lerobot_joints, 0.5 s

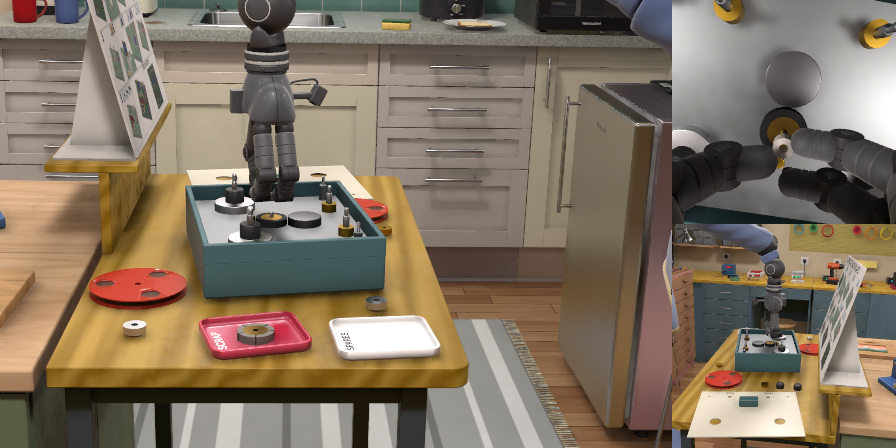R joints 123 19 -116 105 -68 26 55, 725 -11 95, 0 0 -100, -48 88 0, 4, tips 0 -16 159, 15 14 161, -15 7 158. Torso joints 549. Base. Camera 355 1443 512, 18 -94 -29, -98 -19 2
{"j1.pos": 123.0, "j2.pos": 18.9, "j3.pos": -116.3, "j4.pos": 105.2, "j5.pos": -67.8, "j6.pos": 25.8, "j7.pos": 55.5, "grip.pos": 3, "thumb_x.pos": 0.0, "thumb_y.pos": -16.2, "thumb_z.pos": 158.8, "index_x.pos": 15.2, "index_y.pos": 14.1, "index_z.pos": 160.6, "middle_x.pos": -15.2, "middle_y.pos": 7.2, "middle_z.pos": 158.2, "t1.pos": 548.8, "forward.pos": 0.0, "left.pos": 0.0, "turn_left.pos": 0.0}

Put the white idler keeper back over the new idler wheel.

{"j1.pos": 122.0, "j2.pos": 18.9, "j3.pos": -116.5, "j4.pos": 105.4, "j5.pos": -67.4, "j6.pos": 24.7, "j7.pos": 55.7, "grip.pos": 0, "thumb_x.pos": 0.0, "thumb_y.pos": -12.1, "thumb_z.pos": 156.5, "index_x.pos": 15.2, "index_y.pos": 8.0, "index_z.pos": 157.6, "middle_x.pos": -15.2, "middle_y.pos": 6.9, "middle_z.pos": 158.1, "t1.pos": 548.8, "forward.pos": 0.0, "left.pos": 0.0, "turn_left.pos": 0.0}
